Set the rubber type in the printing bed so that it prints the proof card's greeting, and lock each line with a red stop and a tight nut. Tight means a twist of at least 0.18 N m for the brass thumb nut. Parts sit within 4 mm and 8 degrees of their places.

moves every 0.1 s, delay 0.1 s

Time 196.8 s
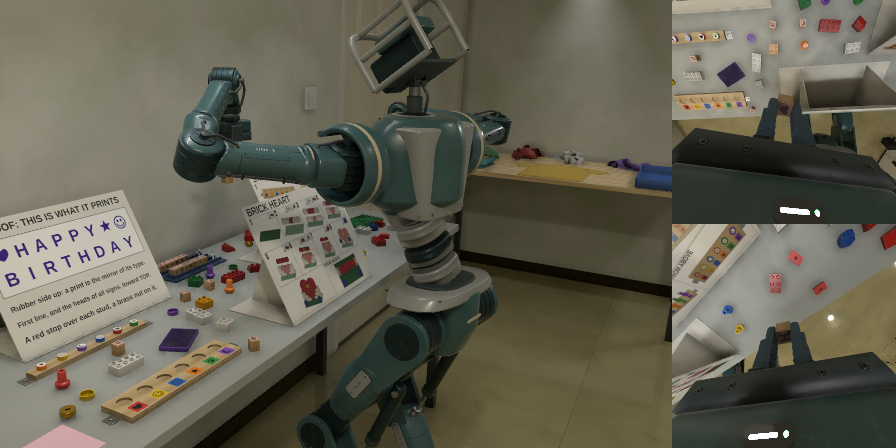C516 R540606750500600500577500564019e614560738 L436578613500600500568500573019e437554544

B493529567
B493530571
R500500500 B492530573
B493529570
B494527563
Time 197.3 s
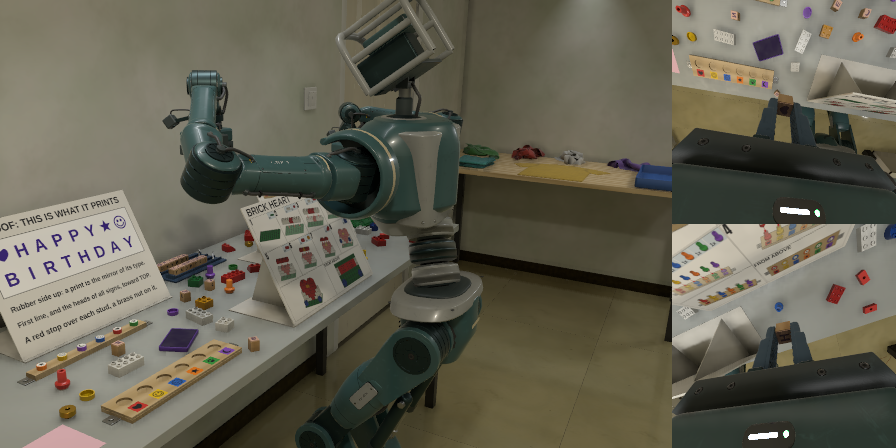C516 R504606730500600500559500581019e575560735 L435578572501600500548500587019e454554501

B495523554
B495518543
B497512530
B499506515
B501503508
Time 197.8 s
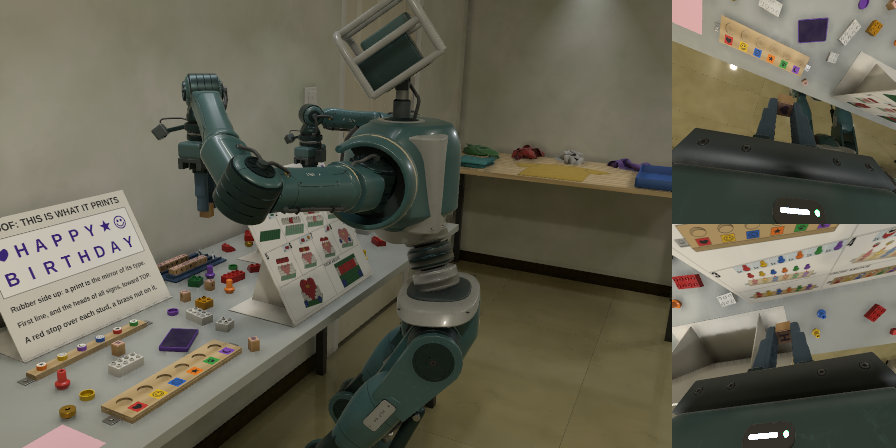C516 R482606710500600500545500589019e554560729 L440578543500600500533500594019e468554481

B502506515
B504512530
B505519545
B507524557
B507528566
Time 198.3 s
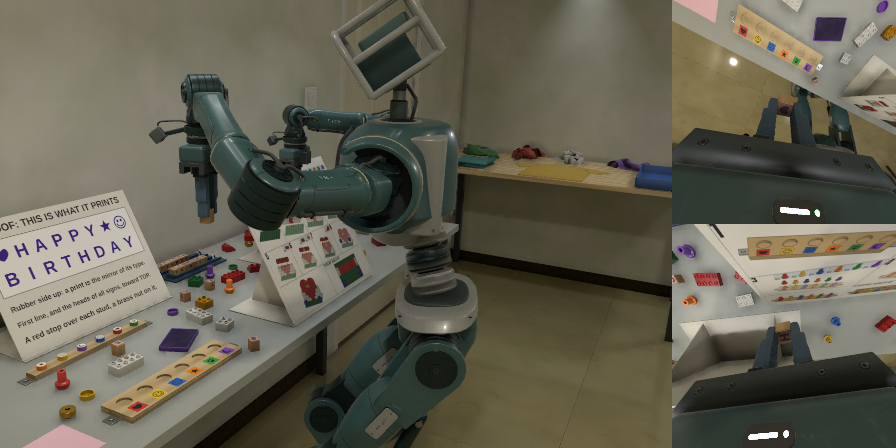C516 R463606695500600500533500594019e533560723 L444578524500600500521500598019e479554465

B508530571
B508530572
B508529570
B507527565
B506524557
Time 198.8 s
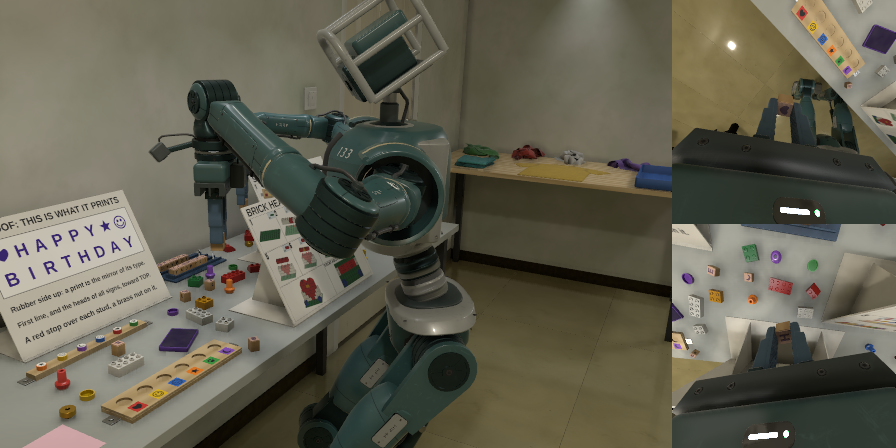C516 R434606660500600500509500600019e492560701 L456578489500600500497500600019e508554439

B505519547
B504514534
B502507519
hold
hold
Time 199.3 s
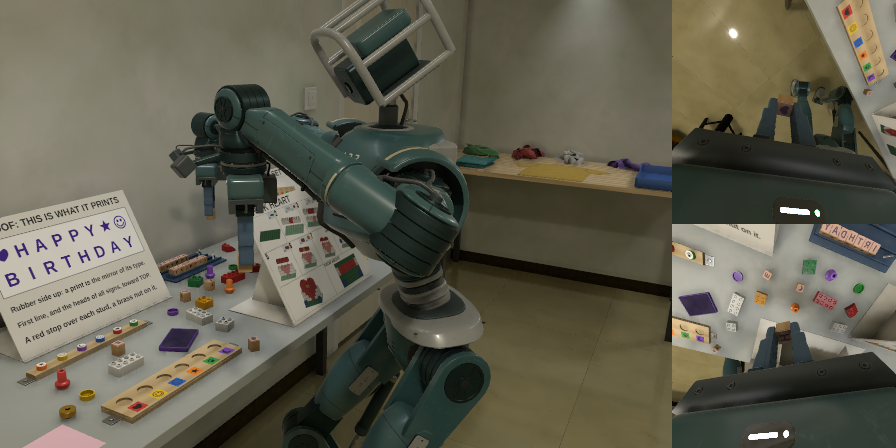C516 R423606638500600500496500600019e477560689 L467578471500600500483500599019e522554430

hold
hold
hold
hold
R494507512500511500500
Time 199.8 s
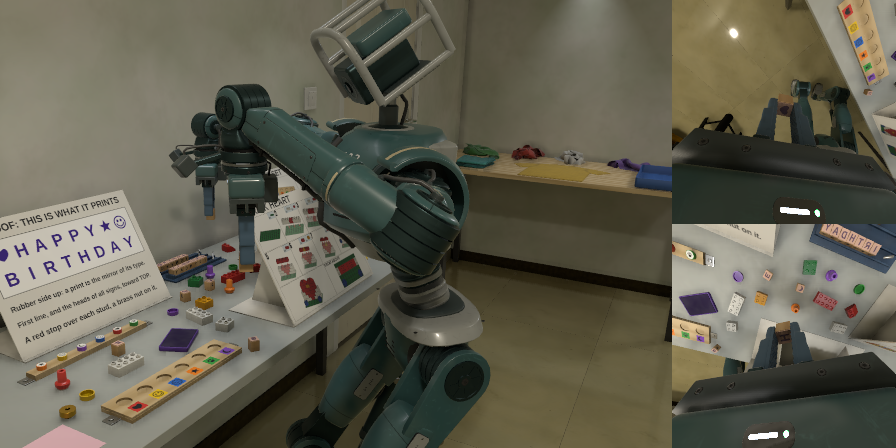C516 R423606638500600500496500600019e478560690 L467578472501600500484500599019e522554430

R488514525500523500500
R484519534500532500500
R482521538500536500500
R481523540500538500500
R481524541500539500500
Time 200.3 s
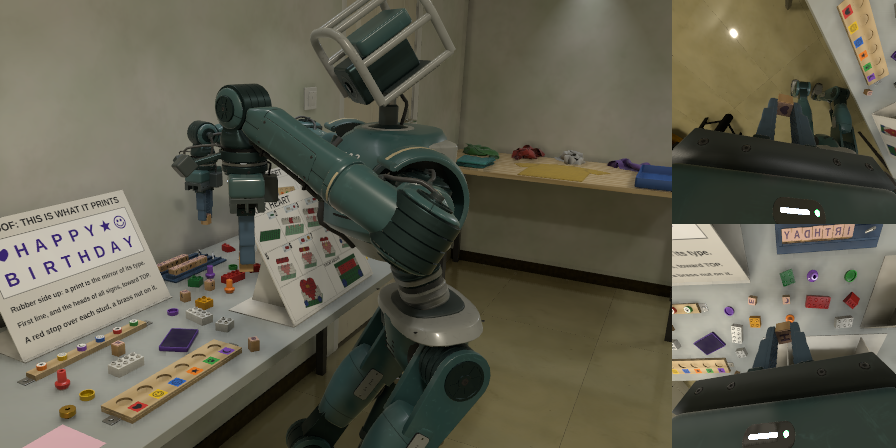C516 R416615654500600500545500589019e482563691 L467578472500600500484500599019e522554430

R481525540500539500500
R481525540500538500500
R481526539500538500500
R482527539500539500500
R482527538500539500500
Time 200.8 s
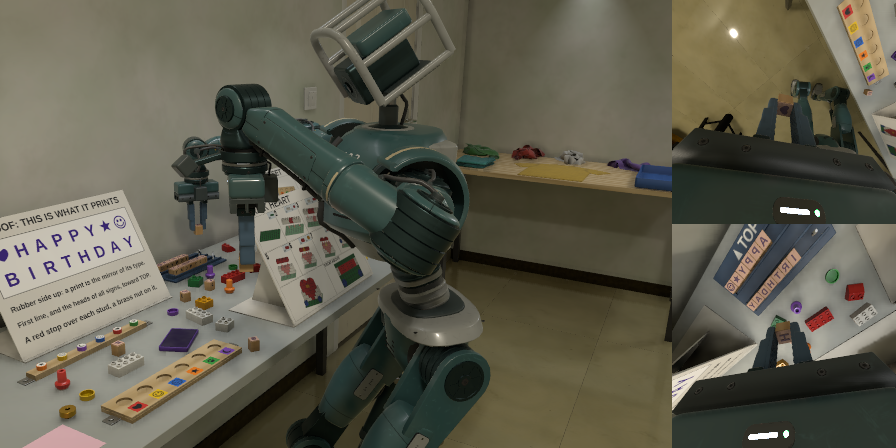C516 R406630678501600499596500529019e479564690 L467578472500600500484500599019e522554430

R481527538500538500500
R481528537501538500500e477497489 Le500501500
R482528536501537500500
R484522530500531501500
R489517522500523501500
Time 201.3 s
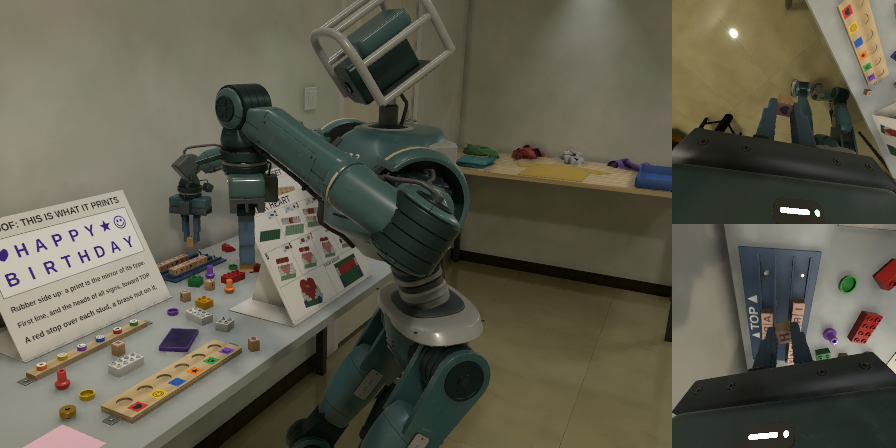C516 R398644697501600500594499467019e467564685 L467578472500600500484500599019e522554430

R494509511500512500500
hold
hold
hold
R500509501
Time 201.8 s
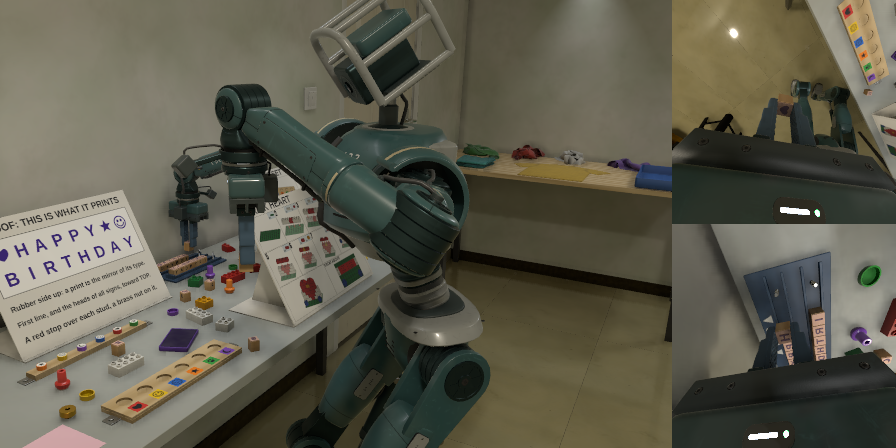C516 R396647701500600500588500452019e464565683 L467578472501600500484500599019e522554430

R500519501
R500520501
R500515500
R499508498
R498504496
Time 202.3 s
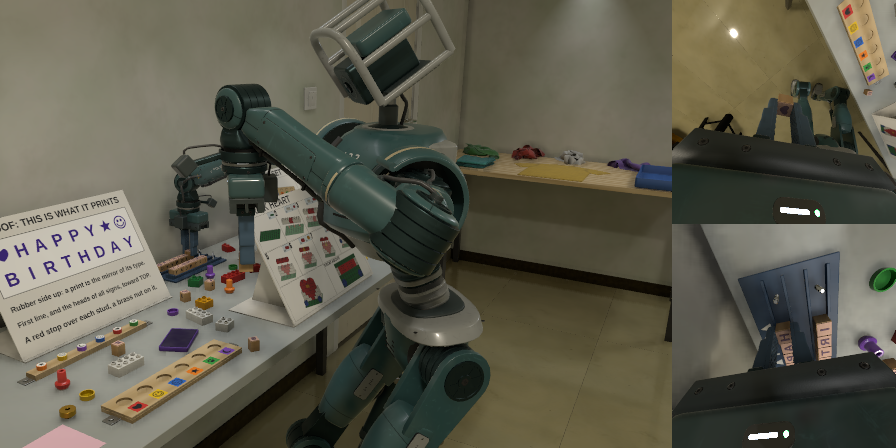C516 R396655701500600500588500453019e461569681 L467578472500600500484500599019e522554430

hold
hold
hold
R500500500500500500512
hold
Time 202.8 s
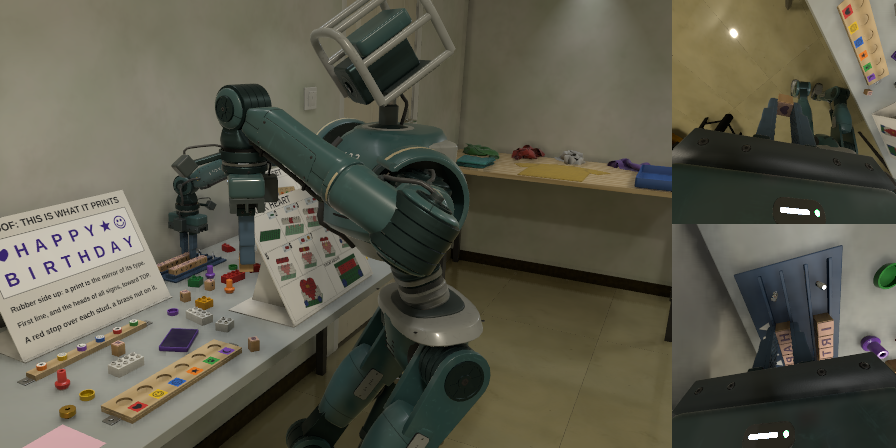C516 R396656701500600500588500453020e461569680 L467578472500600500484500599019e522554430

hold
hold
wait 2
R500484499501498501500
R500469495501495501503
R503470478500487500500
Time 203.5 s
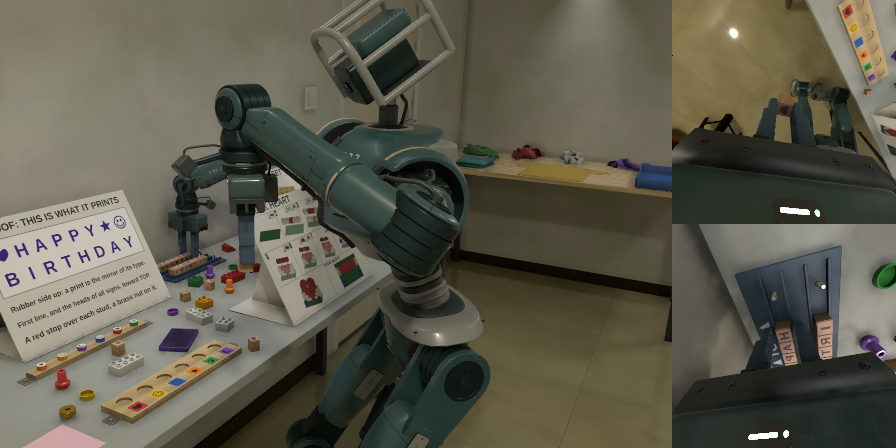C516 R396649700499600501590501456033e464566683 L467578472501600500484500599019e522554430

R505480460500479500500
R506489448500475500500
R506496444500474500500
R507500443500474499500e497496497
R507501442500474499500e492495494
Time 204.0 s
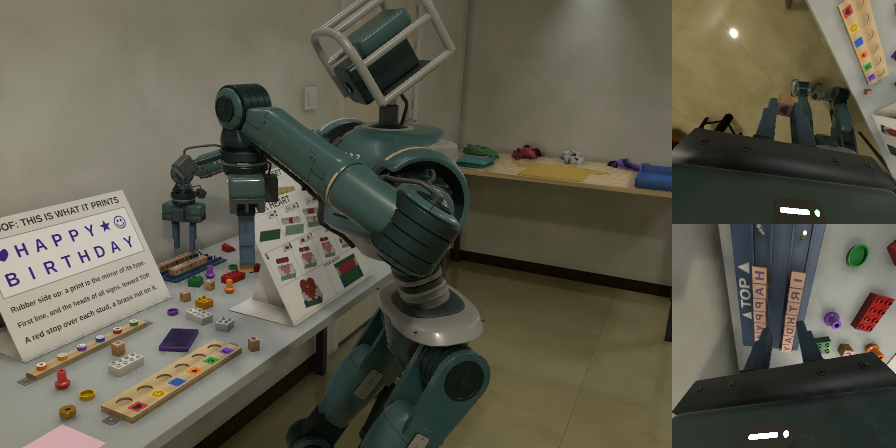C516 R398643673500600501600500499034e468563685 L467578472500600500484500599019e522554430

R509501442500474500500e491496494
R511500443500474500500e490496493
R513500444500475500500
R515500445500475500500
R519500445500474500500
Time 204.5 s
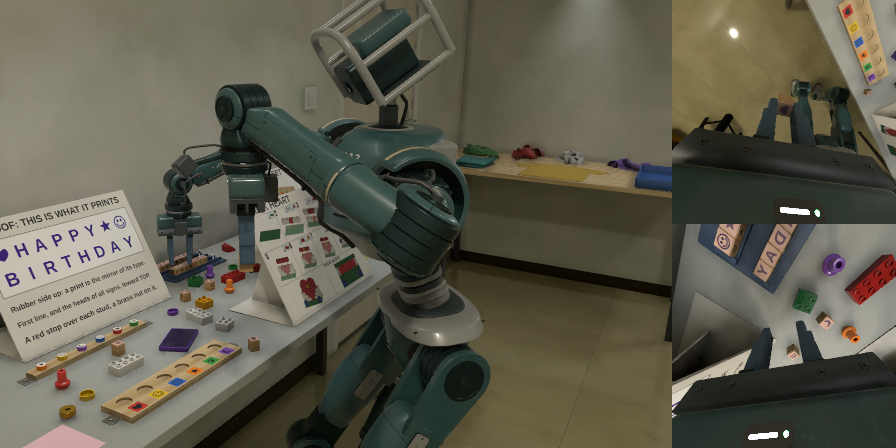C516 R402644645499600501591500542034e462561681 L467578472501600500484500599019e522554430

R521500446500474500500
R524501448500474499500e481495483
R526501449499474499500e481494482
R529500450499475500500
R531500451500475500500
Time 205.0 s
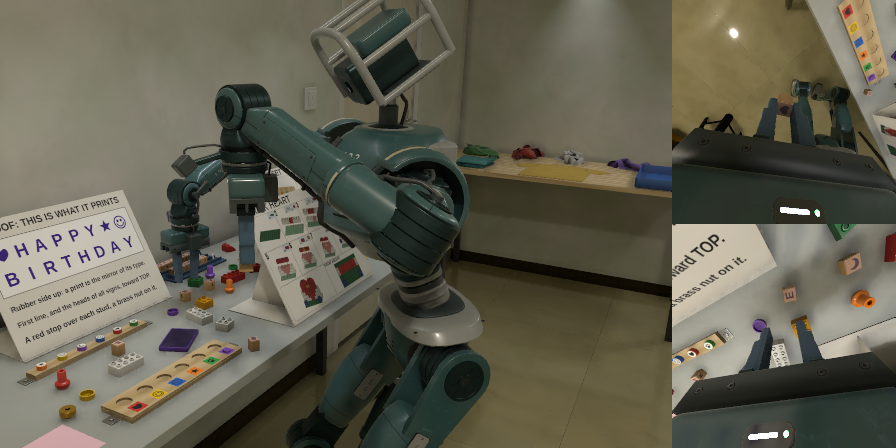C516 R414644616500600501560500580034e452559672 L467578472501600500484500599019e522554430

R533500453500474500500
R535501455500474500500e479498472
R538501456500475499500e478495468
R539500458500475499500
R541500459500474500500
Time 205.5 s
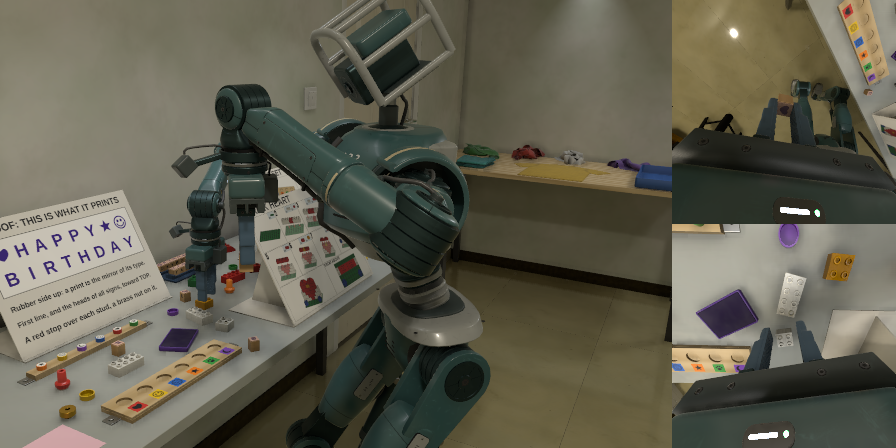C516 R434644588500600501511499599034e439558656 L467578472500600500484500599019e522554430

R541501460500474500500
R541500460500474500500
R540502462500475499500e486502448
R533507470499479499500
R523512479499483500500
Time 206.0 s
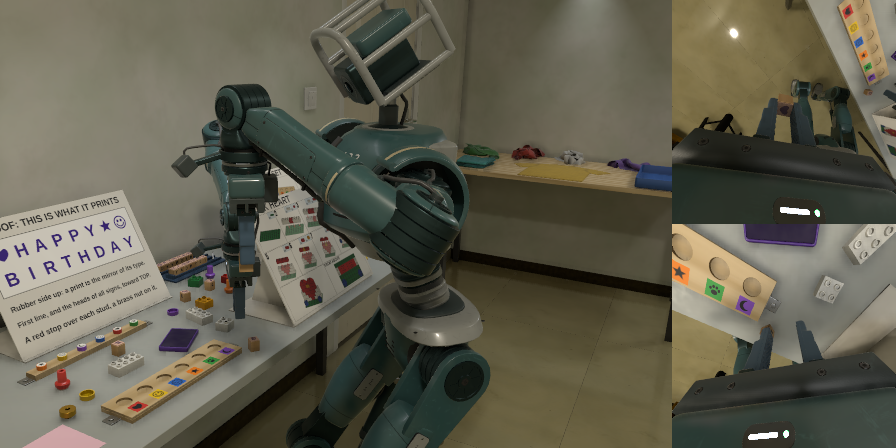C516 R454645568499600501469499595034e430560631 L467578472501600500484500599019e522555430

R512509489499490500500
R504503496
hold
hold
R498513500
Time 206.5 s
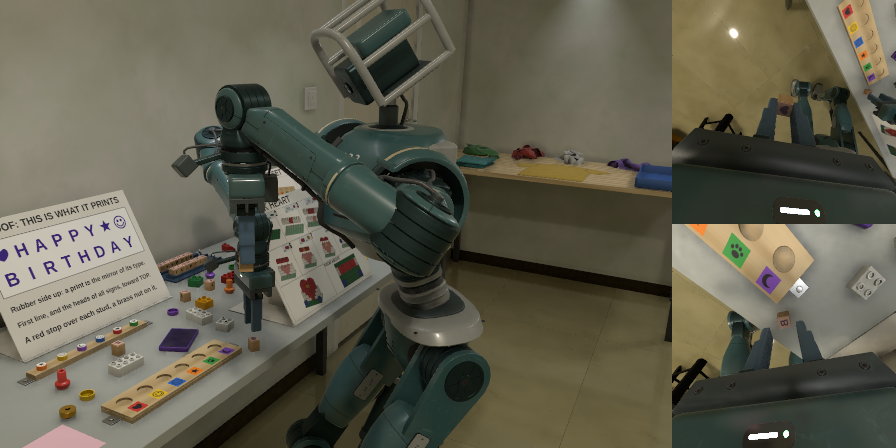C516 R458648564499600500457500590034e429562626 L467578472500600500484500599019e522554430

R498525499500501500500
R499526500
R499519500
R499510500
hold
